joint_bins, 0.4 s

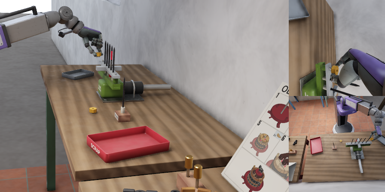R joints -7 105 164 -26 -61 -19, 807 -3 175, 17 -59 -79, 96 27 0, 6, tips 15 29 122, 15 67 123, 7 33 70, -8 29 64, -17 31 57. Torso joints 478. Base. Camera -19 -1602 536, 54 79 -30, 83 -55 7

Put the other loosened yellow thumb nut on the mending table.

109 118 130 82 92 200 0 128 128 128 128 128 128 128 128 128 128 128 128 128 128 128 128 128 128 128
